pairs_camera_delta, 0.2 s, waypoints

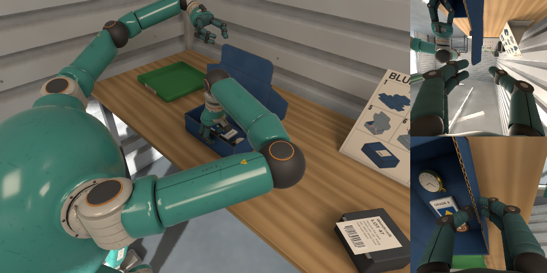R 26 4 860, -3 64 77, -83 41 -37, 0, tips 0 -7 145, 12 6 146, -12 9 147. L 46 -351 890, 52 76 -39, 83 -36 42, 35, tips 0 27 146, 12 -26 147, -12 -26 147. Base. Camera 1424, 0 -76 -65

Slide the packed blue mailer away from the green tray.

R: position x=+0 y=+0 z=+0 rotation rx=+0.0 ry=+0.3 rz=+0.1 thumb thumb_x=+0 thumb_y=+19 thumb_z=-11 index index_x=+0 index_y=-13 index_z=-6 middle middle_x=+0 middle_y=-17 middle_z=-8 | L: position x=-1 y=+0 z=+0 rotation rx=+0.0 ry=-0.1 rz=-0.1 grip=+1 thumb thumb_x=+0 thumb_y=+0 thumb_z=+0 index index_x=+0 index_y=+0 index_z=+0 middle middle_x=+0 middle_y=+0 middle_z=+0 | base forward=-25 left=-26 turn_left=-4.1
